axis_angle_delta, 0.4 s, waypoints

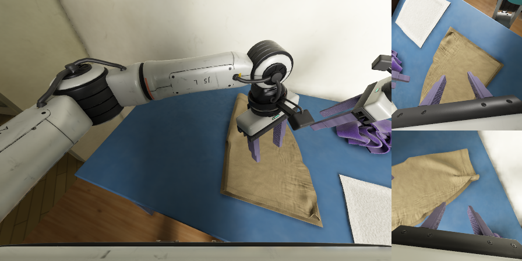R 486 -418 108, 36 23 -90, 69 -72 9, 67. L 371 -204 107, -6 -33 -94, -48 84 -27, 67. Base. Head 0 52. Camera 146 0 478, 62 0 -78, 0 -100 0

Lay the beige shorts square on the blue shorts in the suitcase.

right position: -2.4 2.5 -1.6; rotation: -0.33 0.42 0.85 11.0
left position: 3.8 2.1 -1.5; rotation: 0.32 0.18 0.93 15.4; gripper: 7.0
base: 0.0 0.0 0.0
